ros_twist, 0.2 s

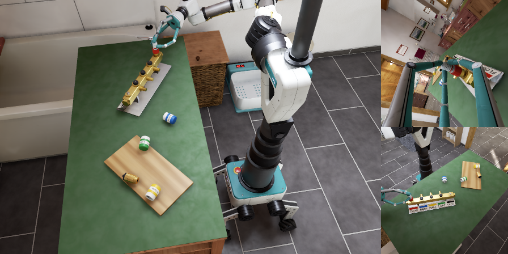R 449 -436 1016, 66 74 -12, -10 -8 -99, 16, tips 0 -11 198, 13 8 199, -14 9 199. Base. Camera 446 681 1891, -8 -58 -81, -99 15 -1

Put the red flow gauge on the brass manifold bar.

twist: {linear: {x: -0.001, y: 0.000, z: -0.023}, angular: {x: 0.00, y: 0.00, z: 0.00}}
gripper: {position: 0.001}
thumb: {thumb_x: 0.000, thumb_y: -0.006, thumb_z: 0.001}
index: {index_x: 0.000, index_y: 0.000, index_z: 0.000}
middle: {middle_x: 0.000, middle_y: 0.000, middle_z: 0.000}
cmd_vel: {linear: {x: 0.000, y: 0.000}, angular: {z: 0.00}}
